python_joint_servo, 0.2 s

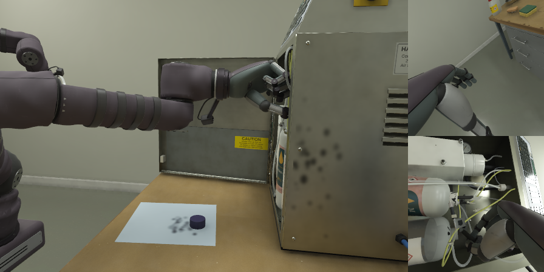R joints -19 -51 -65 111 -156 47 50, 78 -877 265, -40 -82 -42, 65 -57 50, 0, tips 18 31 140, 16 51 140, 7 38 66, -9 36 58, -23 35 52. L joints -28 18 18 94 129 -63 -121, 482 -80 179, 0 0 -100, -100 0 0, 114, tips 15 24 137, 21 -109 141, 4 -109 141, -13 -110 136, -28 -111 118. Torso joints 329. Camera -512 -779 309, 97 15 -17, 16 -99 2
right.servo_j([-0.325, -0.887, -1.133, 1.938, -2.716, 0.824, 0.880])
right.gripper.move(0.000)
right.move_thumb(0.018, 0.031, 0.140)
right.move_index(0.016, 0.051, 0.140)
right.move_middle(0.007, 0.038, 0.066)
right.move_ring(-0.009, 0.036, 0.058)
right.move_little(-0.023, 0.035, 0.052)
left.servo_j([-0.483, 0.310, 0.315, 1.635, 2.256, -1.092, -2.107])
left.gripper.move(0.114)
left.move_thumb(0.015, 0.024, 0.137)
left.move_index(0.021, -0.109, 0.141)
left.move_middle(0.004, -0.109, 0.141)
left.move_ring(-0.013, -0.110, 0.136)
left.move_little(-0.028, -0.111, 0.118)
torso.move(0.329)

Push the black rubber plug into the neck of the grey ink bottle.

right.servo_j([-0.334, -0.885, -1.146, 1.930, -2.741, 0.831, 0.881])
right.move_thumb(0.014, 0.041, 0.137)
right.move_index(0.017, 0.043, 0.137)
right.move_middle(0.007, 0.037, 0.067)
